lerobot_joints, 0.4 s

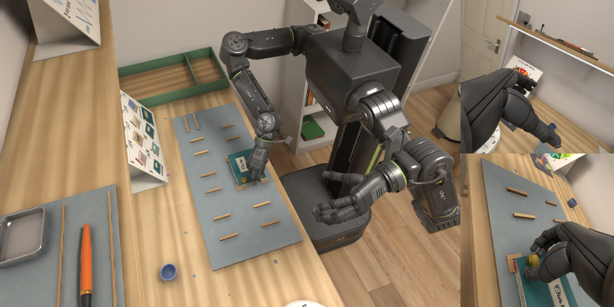R joints 100 5 -117 111 48 -52 84, 404 121 44, 0 -2 -100, 73 69 -2, 27, tips 13 19 105, 20 59 105, 5 59 106, -8 34 56, -18 32 50. L joints -11 65 69 123 78 -78 81, 397 455 410, 72 -56 -41, -64 -76 -8, 81, tips 13 10 103, 18 -89 104, 3 -90 105, -11 -90 102, -24 -88 86. Torso joints 637. Base. Camera 637 735 946, -14 -63 -76, -95 30 -7
{"right_j1.pos": 99.8, "right_j2.pos": 4.8, "right_j3.pos": -116.6, "right_j4.pos": 111.5, "right_j5.pos": 48.4, "right_j6.pos": -52.2, "right_j7.pos": 84.0, "right_grip.pos": 33, "right_thumb_x.pos": 13.0, "right_thumb_y.pos": 19.5, "right_thumb_z.pos": 105.1, "right_index_x.pos": 20.3, "right_index_y.pos": 58.7, "right_index_z.pos": 105.5, "right_middle_x.pos": 4.9, "right_middle_y.pos": 59.0, "right_middle_z.pos": 105.8, "right_ring_x.pos": -8.0, "right_ring_y.pos": 34.0, "right_ring_z.pos": 55.6, "right_little_x.pos": -17.6, "right_little_y.pos": 32.5, "right_little_z.pos": 50.1, "left_j1.pos": -10.6, "left_j2.pos": 64.7, "left_j3.pos": 69.1, "left_j4.pos": 123.2, "left_j5.pos": 78.5, "left_j6.pos": -78.2, "left_j7.pos": 80.6, "left_grip.pos": 100, "left_thumb_x.pos": 12.7, "left_thumb_y.pos": 10.3, "left_thumb_z.pos": 103.3, "left_index_x.pos": 17.7, "left_index_y.pos": -89.0, "left_index_z.pos": 104.3, "left_middle_x.pos": 3.3, "left_middle_y.pos": -89.5, "left_middle_z.pos": 105.3, "left_ring_x.pos": -10.5, "left_ring_y.pos": -90.1, "left_ring_z.pos": 102.1, "left_little_x.pos": -23.7, "left_little_y.pos": -87.9, "left_little_z.pos": 85.7, "t1.pos": 636.8, "forward.pos": 0.0, "left.pos": 0.0, "turn_left.pos": 0.0}

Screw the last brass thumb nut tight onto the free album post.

{"right_j1.pos": 101.8, "right_j2.pos": 8.4, "right_j3.pos": -120.1, "right_j4.pos": 101.5, "right_j5.pos": 96.3, "right_j6.pos": -23.9, "right_j7.pos": 0.1, "right_grip.pos": 33, "right_thumb_x.pos": 13.1, "right_thumb_y.pos": 19.1, "right_thumb_z.pos": 105.1, "right_index_x.pos": 20.3, "right_index_y.pos": 57.9, "right_index_z.pos": 105.4, "right_middle_x.pos": 4.9, "right_middle_y.pos": 59.0, "right_middle_z.pos": 105.8, "right_ring_x.pos": -8.0, "right_ring_y.pos": 34.2, "right_ring_z.pos": 54.7, "right_little_x.pos": -17.9, "right_little_y.pos": 33.0, "right_little_z.pos": 49.7, "left_j1.pos": -10.6, "left_j2.pos": 65.0, "left_j3.pos": 69.1, "left_j4.pos": 123.0, "left_j5.pos": 78.5, "left_j6.pos": -78.3, "left_j7.pos": 80.8, "left_grip.pos": 100, "left_thumb_x.pos": 12.6, "left_thumb_y.pos": 10.3, "left_thumb_z.pos": 103.3, "left_index_x.pos": 17.8, "left_index_y.pos": -89.0, "left_index_z.pos": 104.3, "left_middle_x.pos": 3.3, "left_middle_y.pos": -89.5, "left_middle_z.pos": 105.3, "left_ring_x.pos": -10.6, "left_ring_y.pos": -90.1, "left_ring_z.pos": 102.1, "left_little_x.pos": -23.7, "left_little_y.pos": -87.9, "left_little_z.pos": 85.8, "t1.pos": 635.5, "forward.pos": -0.1, "left.pos": 0.0, "turn_left.pos": 0.0}
